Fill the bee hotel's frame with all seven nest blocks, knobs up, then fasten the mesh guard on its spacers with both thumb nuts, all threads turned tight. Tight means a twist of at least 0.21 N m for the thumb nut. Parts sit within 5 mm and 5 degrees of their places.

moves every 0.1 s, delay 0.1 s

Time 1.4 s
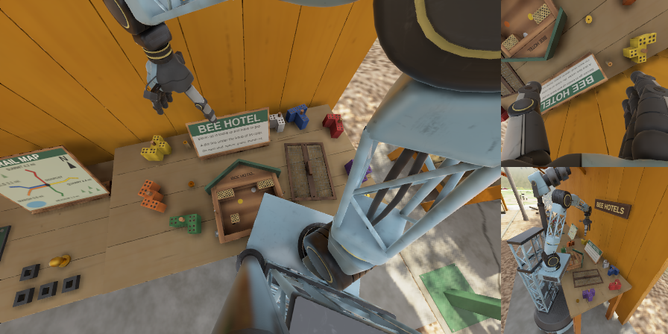C565 R446606349499600500406499533152t500408676i530590678m500590678r470590678e535504281

hold
Ri500503499r500503499
Ri500513494r500513494
Ri500520490r500520490
Ri500528483r500528483
Ri500522485r500522485
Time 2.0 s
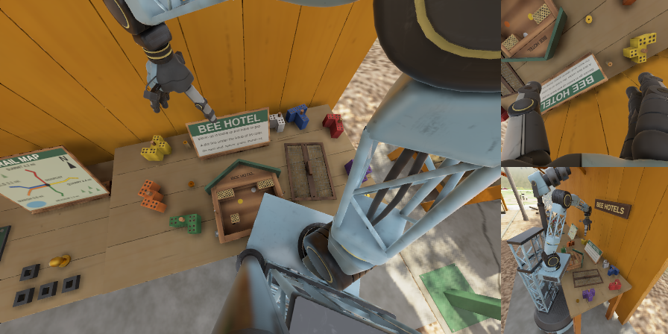C565 R446606349499600500406499533152t500408676i530605671m500590678r470605671e535504281

Ri500512491r500512491
Ri500506494r500506494
hold
hold
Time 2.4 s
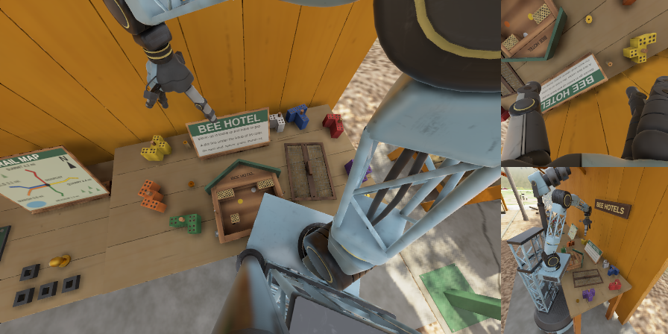C565 R446606349499600500406499533152t500407676i530621661m500590678r470621661e535504281

R493504501500496500500t500504500m500497500
R481512502500491500500t500507500m500493500
R469520504500486501500t500510500m500490500
R462526504500482501500t500511500m500490500
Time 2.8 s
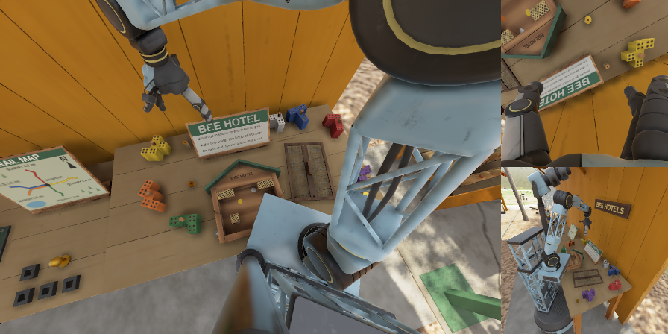C565 R441609350499600500403499525149t500413676i530619662m500585679r470619662e532506284

R461528504500481501500t500510499m500490499
R460529505500481501500t500508499m500490499
R460529505501481502500t500506499m500489499
R460530505501481502500t500506500m500489500
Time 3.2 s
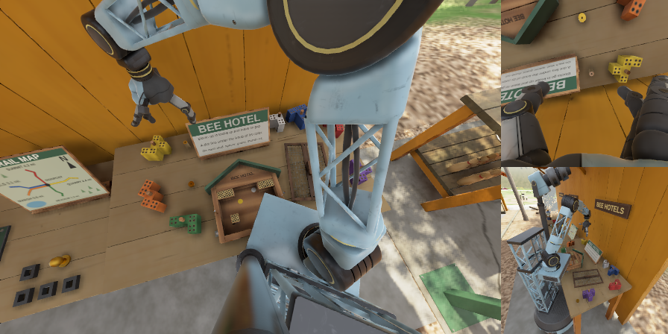C565 R422623352498600499400498493122t500425676i530619662m500570678r470619662e519516299

R460529504500481502500t500507500m500489500
R460530504500481501500t500508500m500489500
R461530505500481501500t500508500m500489500
R460530504500481502500t500509500m500489500
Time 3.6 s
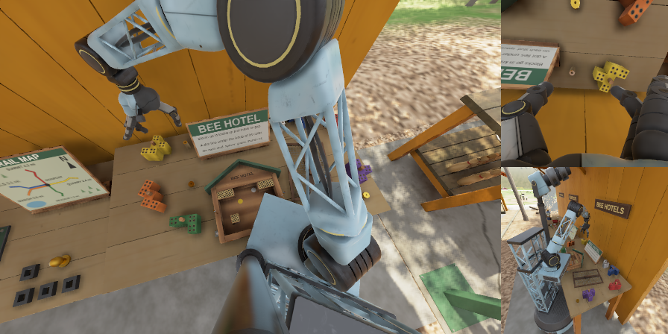C565 R407634354498600498405497469104t500431676i530619662m500558678r470619662e509525308

R460530505500481502500t500509500m500488500
R461531505500481502500t500509500m500488500
R464530504500483502500t500509500m500488500
R471528504501486502500t500509500m500488500
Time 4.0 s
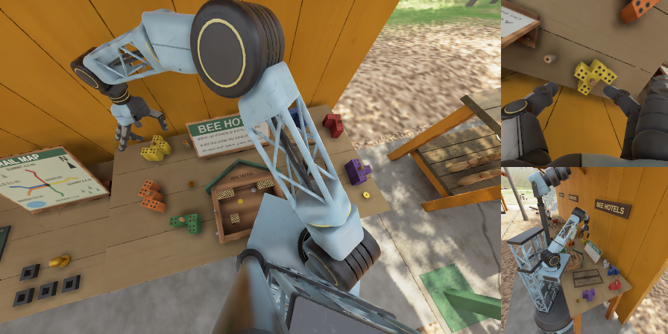C565 R388649356497600496419495441078t500442676i530619662m500543678r470619662e493544319

R482519502501491501500t500509500m500488500
R493508501t500509500m500488500
Rt500510500m500490500
Rt500511500m500496500
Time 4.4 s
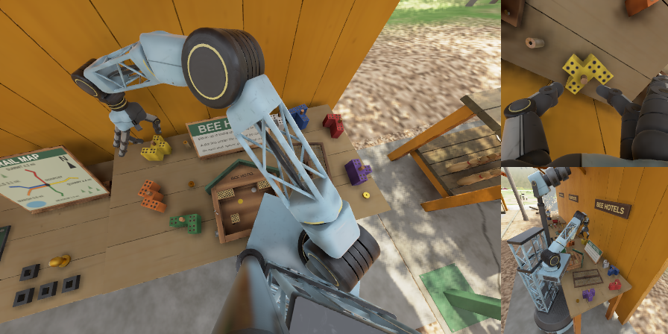C565 R383654357497600496424495435057t500450676i530619662m500530678r470619662e489550320

Rt500512500m500497500
Rt500512500
Rt500512500
R501499499t500501500m500498500
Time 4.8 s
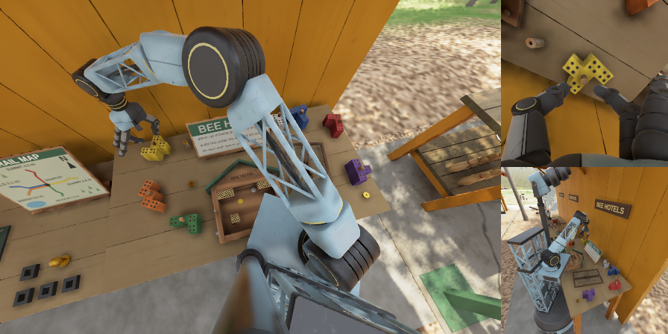C565 R383654357496600497424495435038t500465676i530619662m500526678r470619662e489550320

Rt500507498i500504497m500487497r500504497
Rt500502500i500506495m500500501r500506495
R500499500t500505500m500502501
Rt500504500
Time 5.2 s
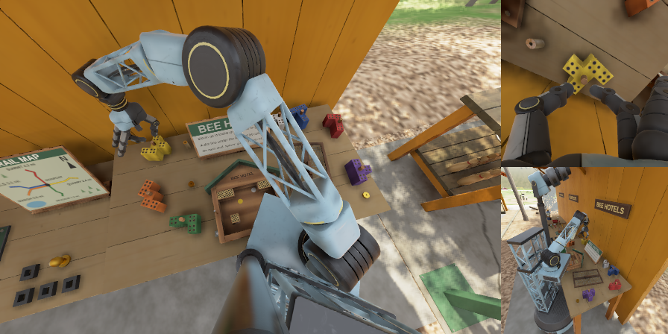C565 R384654356496600497424495435031t500469676i530624658m500523678r470624658e489550320

R500499500t500503500i500501499m500503500r500501499
R501499501
R501500502 B498500500
R502500503 B497500500
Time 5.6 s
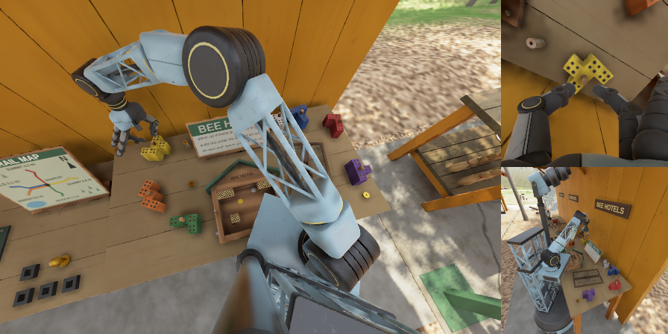C565 R384654357496600497424495435031t500472676i530624658m500525678r470624658e489550320

R502500503i500502498r500502498 B496500500
R502499505 B495500500
R503499507 B493500500
R503500507 B492500500
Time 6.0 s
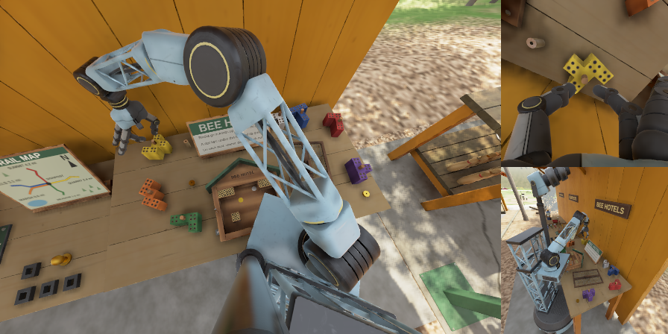C565 R384654359496600497424495435031t500472676i530623659m500526678r470623659e490550321

R504500508 B491500500
R504500509 B490500500
R504500510 B489500500
R504500511 B489500500
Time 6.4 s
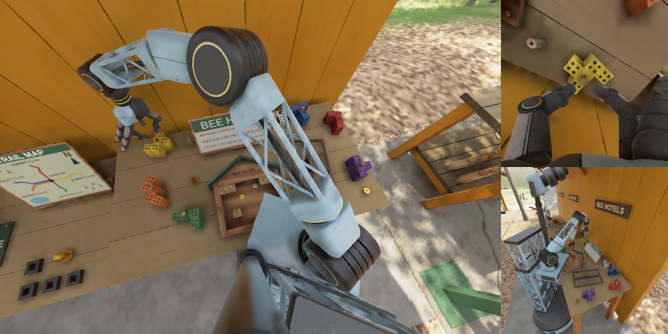C565 R386654363496600497424495435031t500472676i530623659m500526678r470623659e491551323

R504499512 B488500500
R505499513 B487500500
R505499513 B486500500
R505500514 B485500500
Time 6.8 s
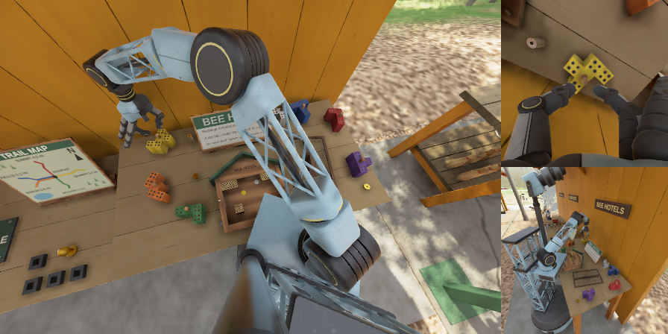C565 R388654368496600497424495435031t500472676i530623659m500526678r470623659e492552325

R506500515 B484500500
R506500515 B484500500
R506500515 B484500500
R506500516 B484500501
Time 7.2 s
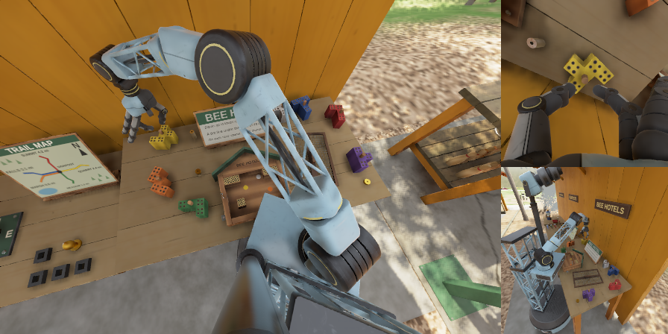C565 R390654374496600497424495435031t500472676i530623659m500526678r470623659e493554327

R506499516 B483500501
R506499516 B483500500
R507499516 B482500500
R507500517 B482500500
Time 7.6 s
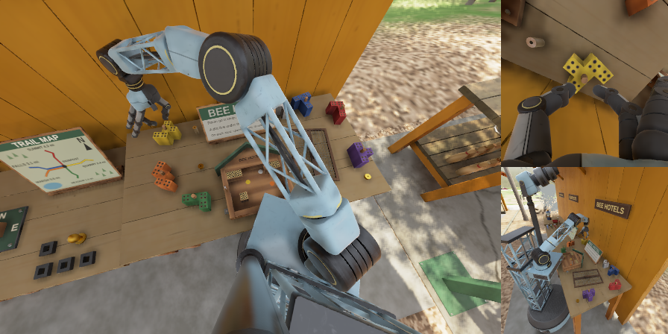C565 R393654382496600497424495435031t500472676i530623659m500526678r470623659e493557330

R506500516 B482500500
R506500516 B483500500
R506500516 B483500500
R506499516 B483500500
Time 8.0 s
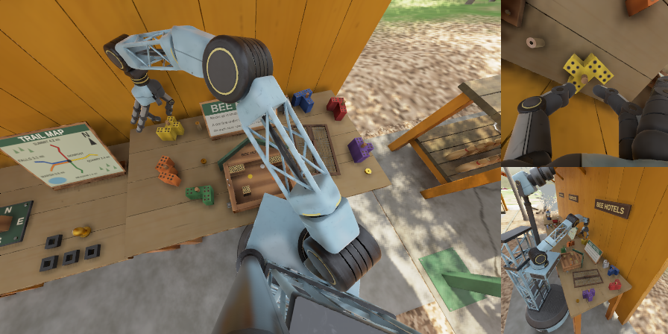C565 R395654389496600497424495435031t500472676i530623659m500526678r470623659e494560332

R506500515 B484500500
R506500515 B484500500
R506500515 B484500500
R505499514 B485500500
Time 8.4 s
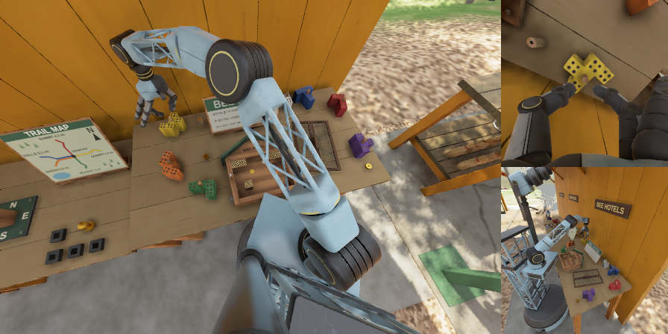C565 R397654395496600497424495435031t500472676i530623659m500526678r470623659e495562335

R505499513 B486500500
R505500513 B487500500
R505500512 B487500500
R504500511 B488500500
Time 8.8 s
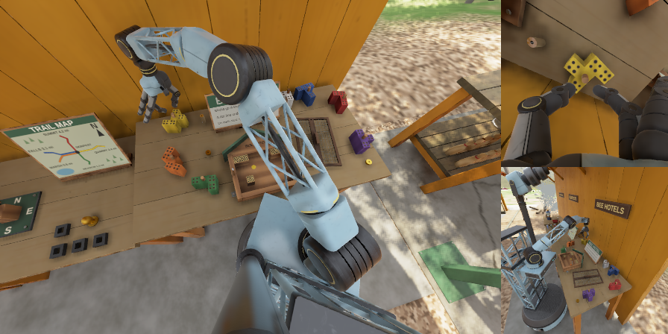C565 R399654401496600497424495435031t500472676i530623659m500526678r470623659e495566337

R504500510 B489500500
R504500509 B490500500
R504499509 B491500500
R503499507 B492500500
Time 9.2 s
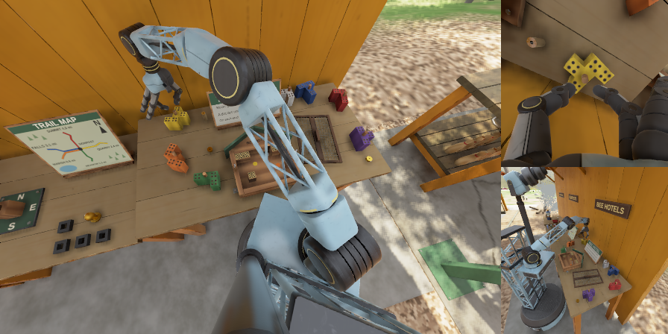C565 R401654405496600497424495435031t500472676i530623659m500526678r470623659e494568338

R503500506 B493500500
R502500506 B494500500
R502499505 B495500500
R502500503 B496500500
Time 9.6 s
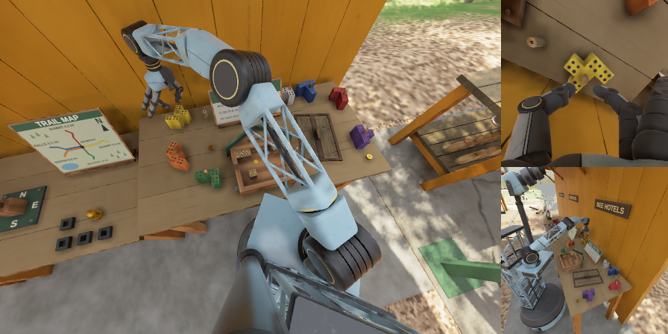C565 R402654408496600497424495435031t500472676i530623659m500526678r470623659e494569339

hold
R501499501
hold
hold
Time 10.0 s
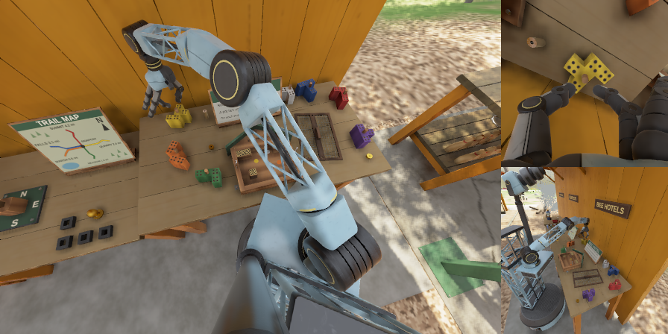C565 R402654408496600497424495435031t500472676i530623659m500526678r470623659e494570339

hold
R500500500500506500500
R500500499500512500500
R500502499500514500500
R500503499500515500500
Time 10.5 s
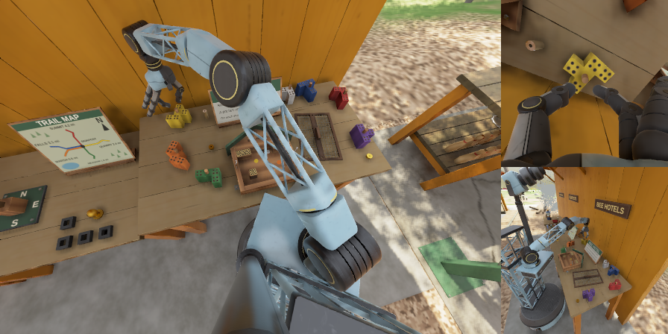C565 R402654408496600497417495444031t500472676i530623659m500526678r470623659e494569338

R500505499500516500500
R500505498500516500500
R500506498500516500500
R500509499501515501500
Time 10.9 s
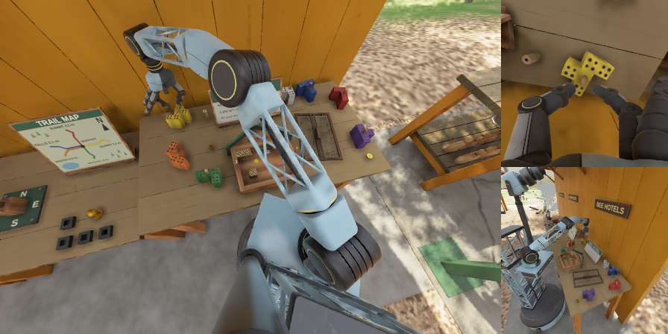C565 R402656408496600498406495465031t500472676i530623659m500526678r470623659e494568337

R500514499501513501500
R500515499500510500500
R500511499
R500504500500501500500
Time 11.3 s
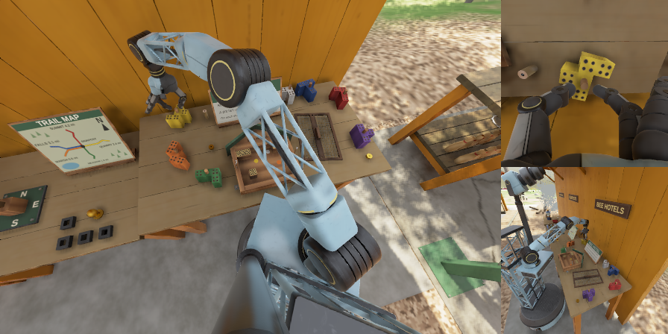C565 R401661408495600499402495481031t500472676i530623659m500526678r470623659e493568337

hold
hold
R501503500t500501500i500502498m500499500r500502498
R502505501t500504500m500496500
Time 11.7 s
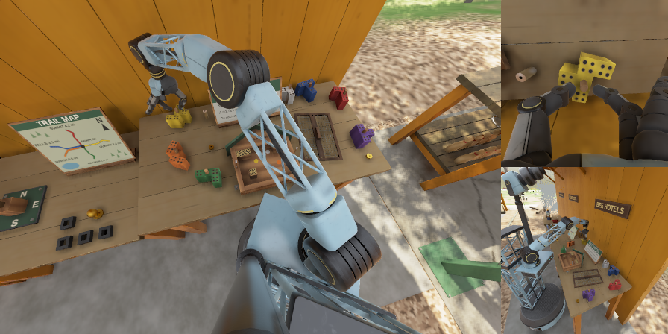C565 R402662408495600499402495482031t500472676i530623659m500526678r470623659e493568337

R501505501m500495500
R500503500t500504500
Rt500505499i500501499m500492498r500501499
Rt500501500i500503498m500499500r500503498
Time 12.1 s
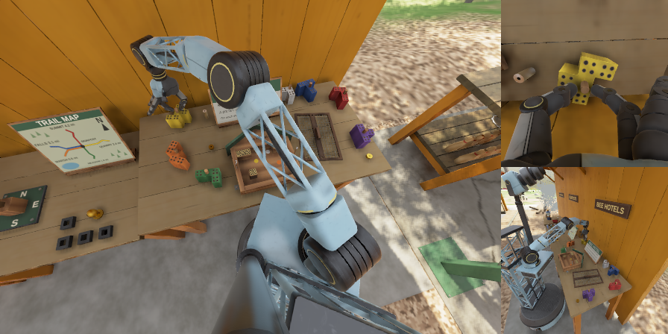C565 R402664408495600499402495482022t500476676i530622659m500521678r470622659e493569338

Rt500502500m500497499
Rt500509497i500499500m500486495r500499500
Rt500519492i500493506m500472487r500493506
Rt500524489m500465481
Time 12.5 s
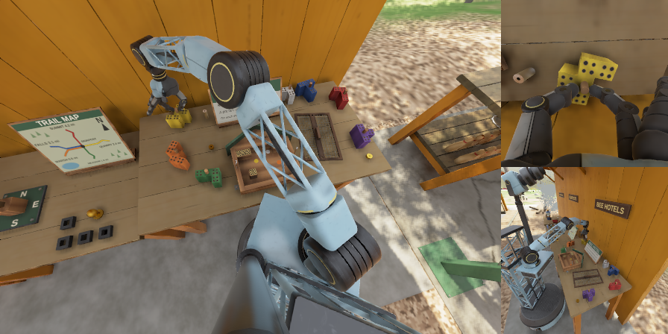C565 R402664408495600499402495482014t500479675i530623658m500516677r470623658e493569338

R501498500i500492506m500469483r500492506
R501490500t500523490i500492506m500468483r500492506
R500480500i500492506r500492506
R500472500500501501500i500492505r500492505
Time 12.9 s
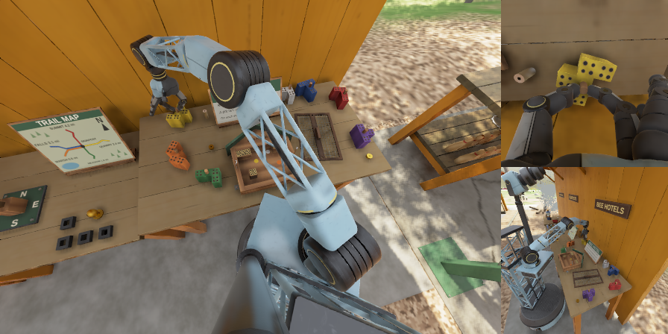C565 R402662408495600499402495482009t500481674i530613667m500513676r470613667e494567337

R500472499i500492505m500467482r500492505
R501481500500500500500
Ri500494503r500494503
hold
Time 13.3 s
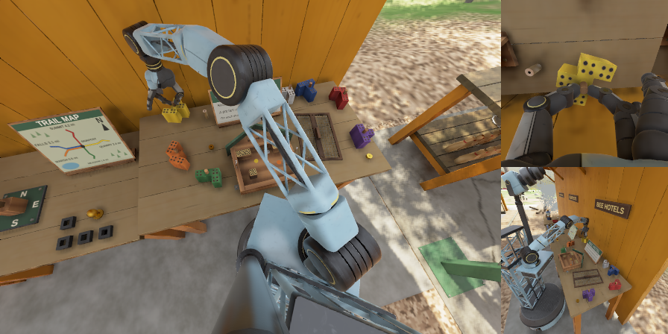C565 R402653408494600499402494482009t500482674i530605672m500514676r470605672e494565336

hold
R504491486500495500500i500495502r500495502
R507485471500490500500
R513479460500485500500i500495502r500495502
